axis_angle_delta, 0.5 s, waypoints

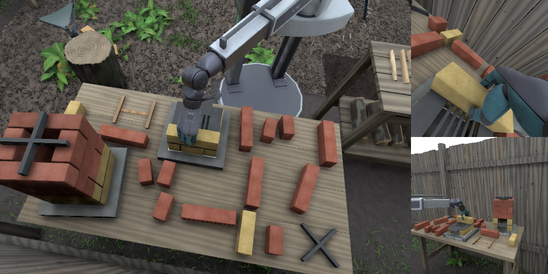R 543 -585 158, -1 1 -100, 94 -35 -2, 44, tips 15 16 122, 20 75 123, 4 75 123, -13 75 119, -27 75 108. Base. Camera 948 -651 990, -42 12 -90, 19 98 4

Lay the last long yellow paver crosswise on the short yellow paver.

position: 0.0 0.1 0.4; rotation: -0.44 0.89 0.09 0.1; gripper: 6.3; thumb: -0.6 -0.7 0.0; index: 0.0 1.5 -0.1; middle: 0.1 1.5 0.1; ring: 0.0 1.5 0.0; little: 0.2 1.0 -0.2
base: 0.0 0.0 0.0
